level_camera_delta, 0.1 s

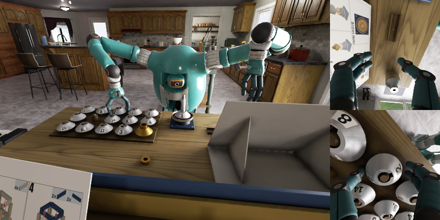R -276 401 859, 2 100 2, 77 -2 63, 91, tips 0 -55 146, 12 54 147, -12 53 147. L 350 219 627, -1 100 0, 1 0 100, 57, tips 0 37 146, 12 -37 147, -12 -37 147. Base. Camera 423, 0 42 91, 100 0 0

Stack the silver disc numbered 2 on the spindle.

R501500497500500500491t500507500i500497500m500497500 L500500500500500500499t500500500i500501500m500500500 B500500500
